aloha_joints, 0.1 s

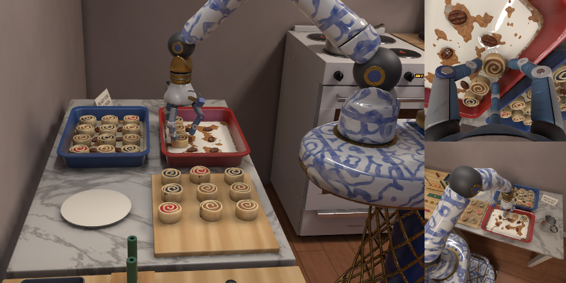R joints 31 45 7 93 -7 43 -23, 514 -223 61, 0 0 -100, 100 4 0, 54, tips 0 -35 146, 30 18 147, -31 18 147. Torso joints 552. Base. Camera 626 1088 631, -14 -90 -41, -99 14 5
[0.544, 0.779, 0.122, 1.628, -0.123, 0.745, -0.405, 0.38, 0.000, -0.035, 0.146, 0.030, 0.018, 0.147, -0.031, 0.018, 0.147, 0.552, 0.000, 0.000, 0.000]

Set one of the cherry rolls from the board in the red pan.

[0.456, 0.679, 0.096, 1.669, -0.080, 0.800, -0.234, 0.38, 0.000, -0.035, 0.146, 0.030, 0.018, 0.147, -0.030, 0.018, 0.146, 0.552, 0.000, 0.000, 0.000]
